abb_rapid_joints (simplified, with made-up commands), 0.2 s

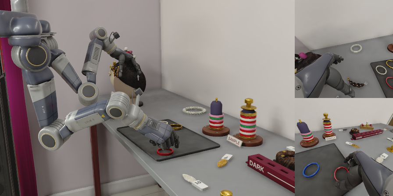R joints -26 14 58 105 17 -74 10, 509 -291 799, 30 46 -84, 83 -55 0, 44, tips 15 6 124, 15 87 125, 6 44 74, -10 40 66, -21 39 59. L joints -29 49 41 122 -26 -114 1, 474 220 982, 16 -30 -94, -88 -48 0, 96, tips 15 12 123, 21 -106 124, 4 -106 125, -13 -107 122, -28 -104 102. Torso joints 507. Base. Camera 228 -1309 1209, 21 95 -22, 98 -22 -3
T_ROB_R: MoveAbsJ [-25.7,13.8,58.2,105.4,16.7,-73.5,9.9], v10, fine, tool0;
T_ROB_R: g_MoveTo 44.2;
T_ROB_R: Set_thumb [14.9,6.2,124.3];
T_ROB_R: Set_index [15.0,87.2,125.3];
T_ROB_R: Set_middle [6.1,43.6,74.1];
T_ROB_R: Set_ring [-9.5,39.7,66.2];
T_ROB_R: Set_little [-21.3,39.1,59.3];
T_ROB_L: MoveAbsJ [-28.9,48.9,41.2,121.7,-26.3,-113.8,1.3], v10, fine, tool0;
T_ROB_L: g_MoveTo 96.0;
T_ROB_L: Set_thumb [15.0,12.0,123.1];
T_ROB_L: Set_index [21.1,-105.7,124.2];
T_ROB_L: Set_middle [4.0,-106.2,125.3];
T_ROB_L: Set_ring [-12.6,-106.9,121.5];
T_ROB_L: Set_little [-28.2,-104.4,102.2];
Set_torso [506.8];
Set_base [0.0,0.0,0.0];

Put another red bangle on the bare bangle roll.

T_ROB_R: MoveAbsJ [-26.5,12.2,58.3,104.1,17.7,-71.0,10.1], v60, fine, tool0;
T_ROB_R: g_MoveTo 44.0;
T_ROB_R: Set_thumb [15.4,7.2,124.3];
T_ROB_R: Set_index [15.0,86.9,125.3];
T_ROB_R: Set_middle [6.2,43.7,73.7];
T_ROB_R: Set_ring [-9.6,39.7,66.1];
T_ROB_R: Set_little [-21.2,39.1,59.2];
Set_base [0.0,-0.2,0.0];
